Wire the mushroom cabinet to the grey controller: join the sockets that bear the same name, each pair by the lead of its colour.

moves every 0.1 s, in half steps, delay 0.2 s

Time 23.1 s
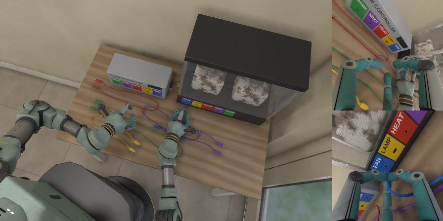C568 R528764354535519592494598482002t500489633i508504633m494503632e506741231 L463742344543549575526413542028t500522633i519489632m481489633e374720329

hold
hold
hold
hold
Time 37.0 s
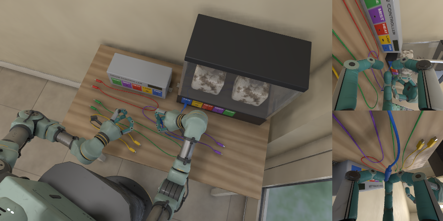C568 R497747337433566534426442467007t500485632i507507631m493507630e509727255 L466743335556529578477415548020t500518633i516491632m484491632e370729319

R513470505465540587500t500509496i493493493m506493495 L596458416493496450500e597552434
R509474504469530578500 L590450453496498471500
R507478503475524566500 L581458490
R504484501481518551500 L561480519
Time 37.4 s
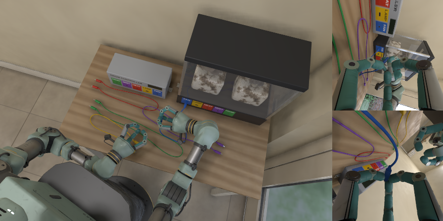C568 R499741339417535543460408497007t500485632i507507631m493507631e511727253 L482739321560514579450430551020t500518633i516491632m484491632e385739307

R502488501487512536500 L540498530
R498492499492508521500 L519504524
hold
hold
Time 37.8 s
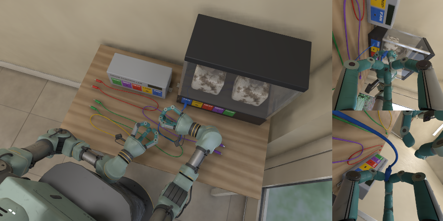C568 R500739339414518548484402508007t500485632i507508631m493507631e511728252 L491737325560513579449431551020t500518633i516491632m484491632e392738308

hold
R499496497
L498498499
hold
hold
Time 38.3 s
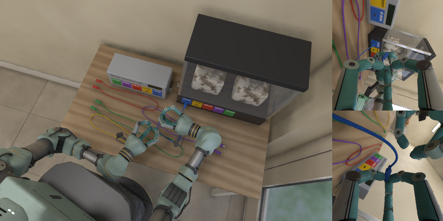C568 R500739339414517549485402509007t500485632i507508631m493507631e511728252 L491737325560513579449431551020t500518633i516491632m484491632e392738308

hold
hold
R496496499
hold
hold
L496498499
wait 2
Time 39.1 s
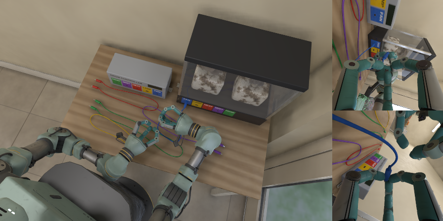C568 R500739339414517549485402509007t500485632i507508631m493507631e511728252 L490737325560513579449431551020t500518633i516491632m484491632e392738308

hold
L504500500506494496500
L512502502514488492500
Rt500509495i493492493m505493496 L521508506524478488500
L528512511529474485500
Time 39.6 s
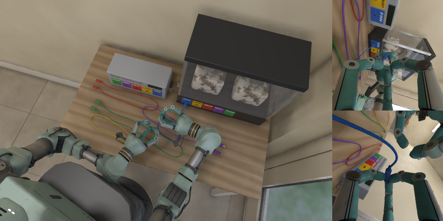C568 R499739339414517549485402509007t500485632i507508631m493507631e511728252 L491737326559510580447430548020t500518633i516491632m484491632e393738307

L534516513529474485500
L535516515525478486500
L532514518516486491500
L527510525508492495500e541490498
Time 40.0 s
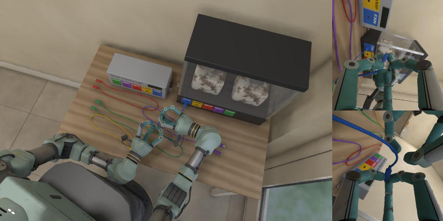C568 R500739339414517549485402509007t500486632i507508632m493507631e511728252 L496740328547493588435429528020t500518633i516491632m484491632e402741300

L517506528
L509502527
L504500518
hold
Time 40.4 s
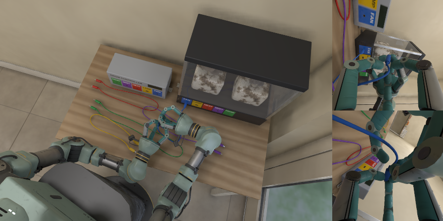C568 R500739339414517549485402509007t500486632i507508632m493507631e511728252 L500741332543488589433430523020t500518633i516491632m484491632e407739300

hold
hold
hold
hold
hold
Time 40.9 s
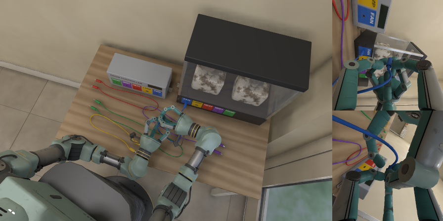C568 R500739339414517549485402509007t500486632i507508632m493507631e511728252 L500741334543488589433430523020t500518633i516491632m484491632e408739301

hold
L496496500t500495500i496503500m504502500
hold
Lt500495500i496503500m504502500
L496496499t500496500i496502500m504503500
Lt500501500i496502500m504503500
Li495502500m504503500
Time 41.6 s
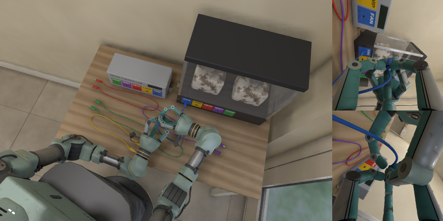C568 R500739339414517549485402509007t500485632i507507632m493507631e511728252 L500741334543488589433430523010t500513633i511494633m489493633e407739301

Li495502500m505502500
Lt500497498i497502497m504501497
Lt500491495i490506491m510505491
Ri494491492m505492495 Lt500486491i484509484m516509484
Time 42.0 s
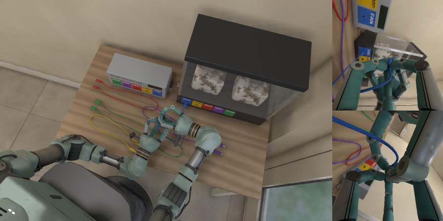C568 R500739339414517549485401509007t500486632i507508632m493507631e511728252 L500741334543489589433430524006t500514633i508495634m492495634e407739301

Lt500485490i482511482m518511482
Lm518512482
hold
Li481510482
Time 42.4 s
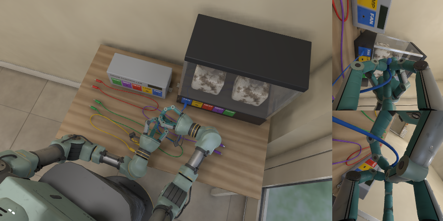C568 R500739339414517549485402509007t500486632i507507632m493507631e511728252 L499741334543488589433430523006t500513632i509495633m492494633e407739301

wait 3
Rt500505497i496495496m503496497
Rt500501500i500499500m500499500
Rt500499500i501501500m499501500
Rt500497500i503501500m498501500
Rt500496500i504502500m497502500
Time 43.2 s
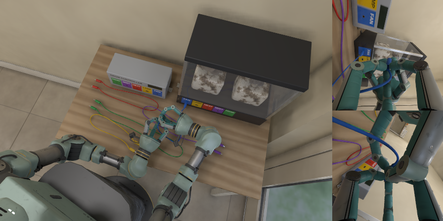C568 R500739339414517549485402509008t500485632i507508632m492507632e511728252 L499741334543488589433430523006t500513632i508494633m492494633e407739301

Rt500493500i509504500m492504500
Rt500493500i509503500m491503500
Rt500497500i507502501m493502501
Ri504500501
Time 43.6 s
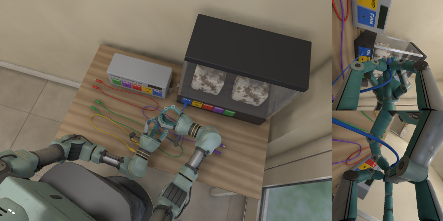C568 R500739339414517549485402509020t500479632i513511632m487510632e511728252 L500741334543488589433430523006t500513633i508494633m491494633e407739301

Rt500502500m498500501
Rt500501500
Ri501500500 Li482510483m518513481
R506496496
R522492493
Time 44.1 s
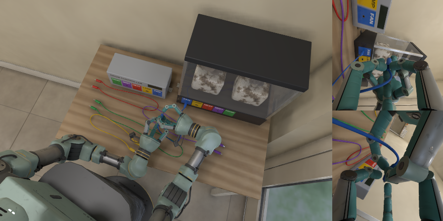C568 R500739339414517549485402509027t500478632i518511633m481511633e511728252 L500741334543488589433430523006t500513633i508494633m491494633e407739301

R538490489
R547488488
R544490486
R527492491
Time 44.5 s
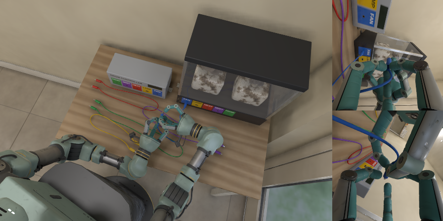C568 R503738339414517549485402509028t500478632i519511633m481511633e514726252 L499741334543488589433430523006t500513633i508494633m491494633e407739301

hold
hold
hold
hold
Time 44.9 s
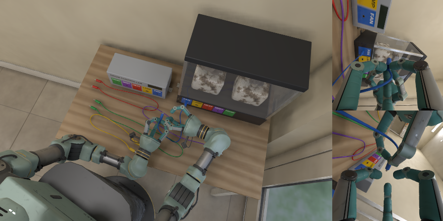C568 R508737337414517549485401509028t500478632i519511633m481511633e517725251 L500741334543488589433430523006t500513633i508494633m491494633e407739301

hold
L495506509500500511500
L488516521500498522500
L479532539502496541500
L473544556502494558500
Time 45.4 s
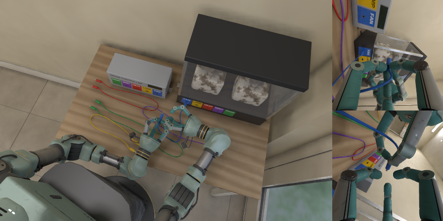C568 R508737337414517549485402509028t500478632i519511633m481511633e517725251 L499742335544490589436427523006t500513633i508494633m491494633e406739302

L466560573503492576500
L461570586503490589500e488468553
L461572586503490589500e498468551
L465562581502490580500e507468545
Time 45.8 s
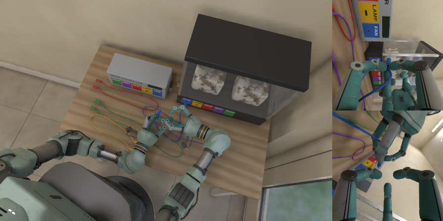C568 R508737337414517549485402509028t500478632i519511633m481511633e517725251 L495750344542503591461410520006t500513633i508494633m491494634e403736308

L478550571500494558500t500485489i482509484
L491536563499496536500
L503524555t500484489i482512482m520512481
L508516546
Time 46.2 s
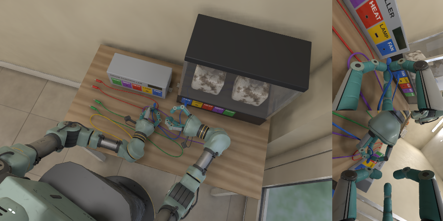C568 R508737337414517549485402509028t500478632i519511633m481511633e517725251 L490761357533518593501402518006t500513633i508494633m491495634e404731315

L507510528t500486490i484511485m518510484
Lt500486490m518511484
hold
hold
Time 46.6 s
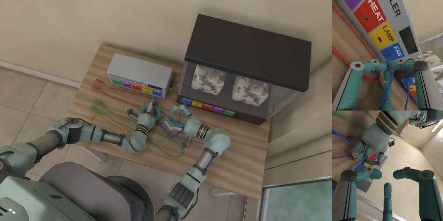C568 R508737337414517549485402509028t500478632i519511633m481511633e517725251 L491765365532519593506402518006t500513633i508494633m491494634e407729316

Li483512484m518511483
hold
Lt500485489i482512483m519511482
hold
Lm520512481
Lt500484488i481513482
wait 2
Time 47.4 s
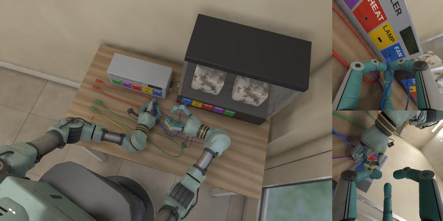C568 R508737337414517549485402509028t500478632i519511633m481511633e517725251 L491765365532519593506402518006t500513633i508494633m491494634e407729316

L502494507
L505492515502502501500
L506492519
L504496517
L503498516
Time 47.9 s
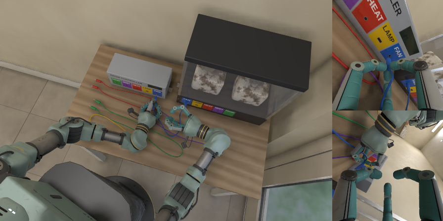C568 R508737337414517549485402509028t500478632i519511633m481511633e517725251 L492764366532519593506402518006t500513633i508494633m491494634e407728317

L503500514
L504504512
L501506513
L501506513
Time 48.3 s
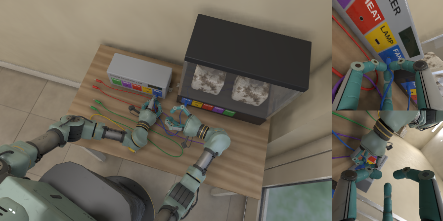C568 R508737337414517549485402509028t500478632i519511633m481511633e517725251 L493765369533519593506402518006t500513633i508494633m491494634e408727318

hold
L498500510
hold
hold
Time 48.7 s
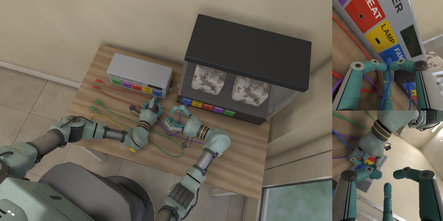C568 R508737337414517549485402509028t500478632i519511633m481511633e517725251 L493766369533519593506402518006t500512632i508494633m491493635e409727318

hold
L497496514
L499496521
L498494527
L499494532
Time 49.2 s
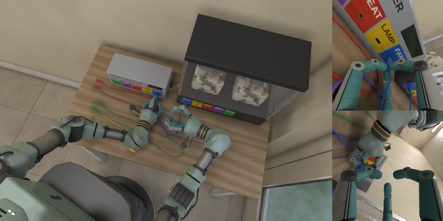C568 R508737337414517549485402509028t500478632i519511633m481511633e517725251 L493766370533519593506402518006t500512632i508494633m491493635e409727318

L499490525
L499488525
hold
L502488524
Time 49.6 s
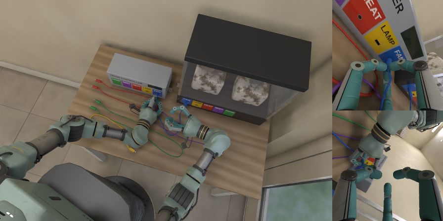C568 R508737337414517549485402509028t500478632i519511633m481511633e517725252 L493765371533519592506402518006t500512632i508494633m491493634e409726319

hold
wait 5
L501492515
L499496508
L498498499
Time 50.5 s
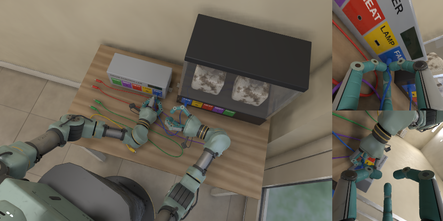C568 R508737337414517549485402509028t500478632i519511633m481511633e517725252 L493765371533520592507402518006t500512632i508494633m491492634e409726319

L498500493
L498500493
hold
L498500495
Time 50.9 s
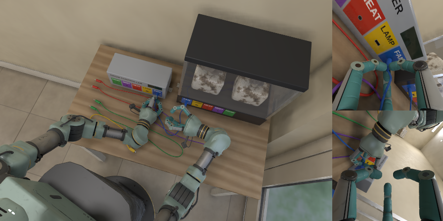C568 R508737338414517549485402509028t500478632i519511633m481511633e517725252 L493765371532519593506402518006t500512632i508494633m491493634e409727318

hold
hold
hold
Rt500501499i498499499m502499499 Lt500487490i483511483m518512481
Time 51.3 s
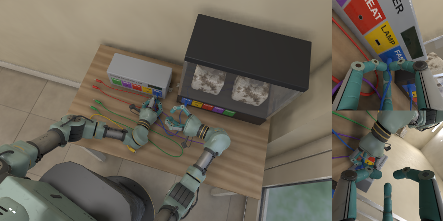C568 R508737337414517549485402509028t500478632i519511633m481511633e517725251 L493766370532519593506402517006t500512633i508495634m491493635e409727318

Rt500504498i495497497m505497497 Lt500496495i494504491m507506490
Rt500501500i498499499m502499499 Lt500507499i507497497m494498496
Rt500504499i495497498m505497498 Lt500511500i512494499m489495498
Rt500498501i502501501m498501501 Lt500511501i513493502m488493500
Rt500500501i502501502m498501502 Lt500506501i508495502m493496502
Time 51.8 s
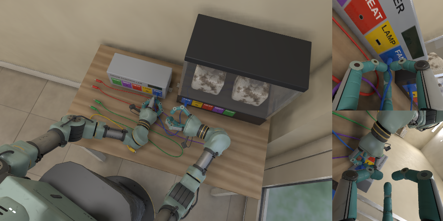C568 R508737337414517549485402509019t500481631i515509630m486509631e517725251 L493766370533519593506402518021t500520632i515491631m484491631e409727318

Rt500499501 Lt500501501i503498501
hold
Lt500499500
hold
R495498496500498496500 L495492490
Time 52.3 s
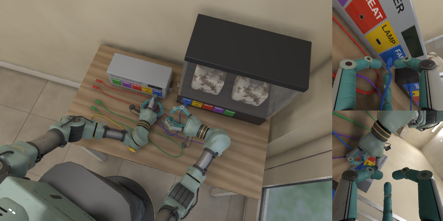C568 R508737337414517549485402509024t500480632i517510633m483510633e517725251 L493766370532519593506402518030t500523633i520488633m480488633e409727318

R490500492503494486500 L492484476
R482506487504488474500 L485472454498500499500e480506501
R471510481507482458500 L480454435496500500500e470510499
R460516476508476443500 L474436415490500503500e463514495
R449522470512470428500 L471420401483500504500
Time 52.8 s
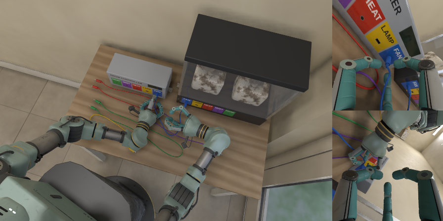C568 R507738336414524546476403507024t500480632i517510633m483510633e517726251 L492763366532519593506402518030t500523633i520488633m480488633e406729318

R441526465515464416500e478514496 L452412405481502506500
R434530460514458405500e472518494 L426416423478504507500
R430532459513452404500e474514501 L396432459482508508500
R426534459508444405500e481504510 L374454500485510507500
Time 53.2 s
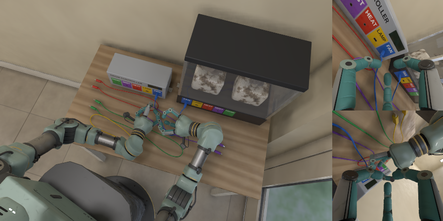C568 R499744331424555534439421493024t500480632i517510633m483510633e513729249 L486751351533529590509404527030t500523633i520488633m480488633e397732315

R426536459500436410500e488488526 L361472529486512508500
R425536461489430415500e495470543 L357482545487512506500
R431534463482428423500e500454558 L361484546489512507500
R435534463478430428500e507442567 L371486541489512507500
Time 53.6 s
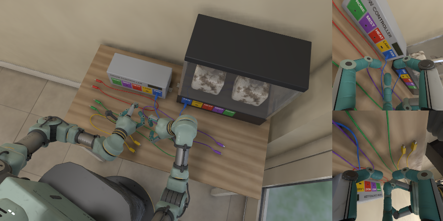C568 R486752323460591514413467462024t500480632i517510633m483510633e511728251 L463744351537539584516408536030t500523633i520488633m480488633e375728321

R441530465479436437500e504438568 L391486534492510505500
R449528466483444444500e501436565 L415490526492508504500
R459522472485454456500e497438559 L445492516495504502500
R472516477489466468500e497446548 L469494508
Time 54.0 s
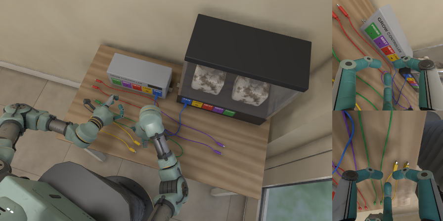C568 R478757318492600496423491436024t500480632i517510633m483510633e512719262 L446743357541545580520411540030t500523633i520488633m480488633e352714327

R482510485491478479500e495460537
R491504490e497478520
hold
hold
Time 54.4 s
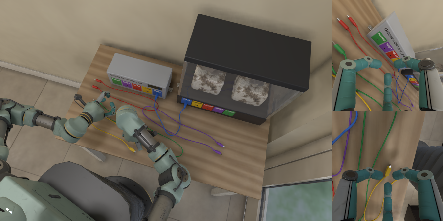C568 R474760315513599489436500423024t500480632i517510633m483510633e512711269 L440742359541547578522411541030t500523633i520488633m480488633e348710328

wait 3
R501498496
L503498497
hold
hold
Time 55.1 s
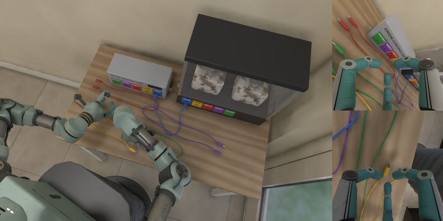C568 R473760315513598489437500422024t500480632i517510633m483510633e512711269 L440742359541546578522411541030t500523633i520488633m480488633e348710328

hold
hold
R496516494501492498500e491512495
R493536491503484499500e488522487
R490558486503478499500
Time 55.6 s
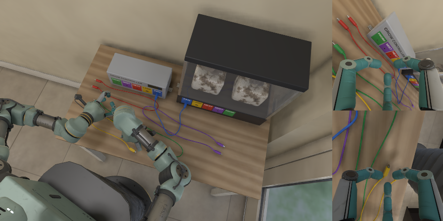C568 R474761315513598489437500422024t500480632i517510633m483510633e512711269 L440742359541546578522411541030t500523633i520488633m480488633e348710328

R495564485502480501500
R499558487500486500500
R501544492
R502526494
